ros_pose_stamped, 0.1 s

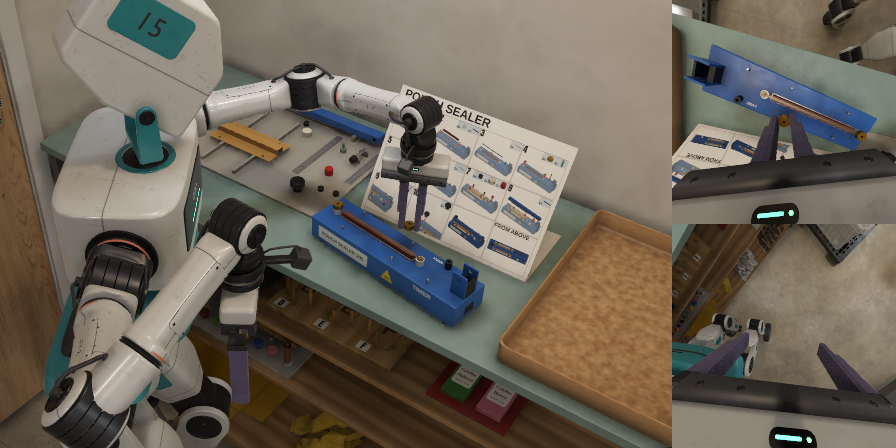R 261 -340 265, 0 0 -100, 0 -100 0, 128. L 556 163 129, 0 0 -100, -98 22 0, 20. Base. Camera 362 -1222 1250, 2 77 -63, 100 0 3
right_pose: {position: {x: 0.2606, y: -0.3400, z: 0.2650}, orientation: {x: 1.000, y: 0.000, z: 0.000, w: 0.000}}
right_gripper: {position: 0.1280}
left_pose: {position: {x: 0.5557, y: 0.1635, z: 0.1287}, orientation: {x: 0.624, y: -0.781, z: 0.000, w: 0.001}}
left_gripper: {position: 0.0204}
base: {forward: 0.0000, left: 0.0000, turn_left: 0.000}

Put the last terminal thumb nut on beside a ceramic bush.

right_pose: {position: {x: 0.2605, y: -0.3399, z: 0.2650}, orientation: {x: 1.000, y: 0.000, z: 0.000, w: 0.000}}
left_pose: {position: {x: 0.5690, y: 0.1320, z: 0.1299}, orientation: {x: 0.682, y: -0.732, z: 0.001, w: -0.001}}
left_gripper: {position: 0.0137}
